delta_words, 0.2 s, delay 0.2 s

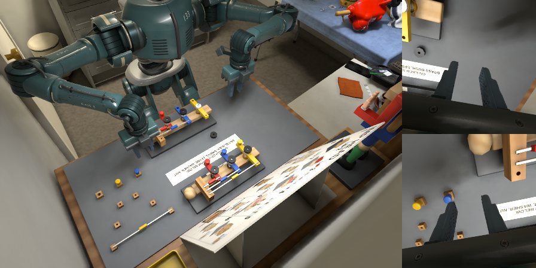R -172 726 465, 1 100 0, 82 -1 58, 38. L 142 680 705, 1 100 0, 82 0 57, 33. Base. Camera 1699, 2 80 59, 100 -2 0

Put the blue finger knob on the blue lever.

R left 32 down 42 near 36 tipaway 0 L right 0 B500500500
